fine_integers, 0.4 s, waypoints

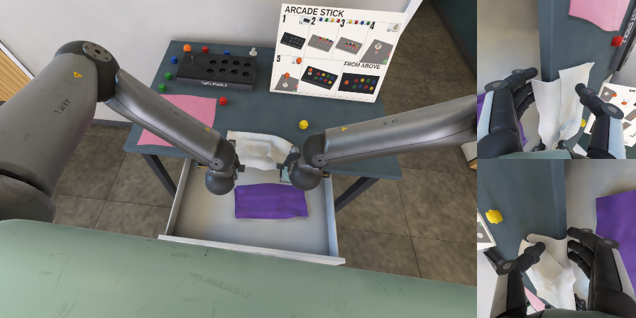R 513 -114 800, 58 0 -82, -82 1 -58, 36, tips 0 -28 145, 23 26 147, 0 26 147, -23 26 147. L 512 87 801, 70 0 -71, 71 -2 70, 61, tips 0 40 145, 23 -38 147, 0 -38 147, -23 -38 146. Base. Head 8 60. Camera 122 9 1477, 49 7 -87, 14 -99 0
51273,-11443,80022,-18585,18773,-5870,3582,0,-2767,14496,2303,2576,14670,0,2585,14704,-2303,2607,14694,51242,8718,80116,17781,17508,7338,6096,0,4050,14513,2303,-3822,14681,0,-3816,14671,-2303,-3813,14638,0,0,0,1388,10447

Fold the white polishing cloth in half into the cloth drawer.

50838,-11426,79860,-18583,18774,-5868,3632,0,-2755,14479,2303,2625,14698,0,2569,14680,-2303,2591,14674,50795,8700,81275,17783,17512,7334,4645,0,3292,14515,2303,-3043,14684,0,-3039,14674,-2303,-3061,14641,0,1,4,1374,10423
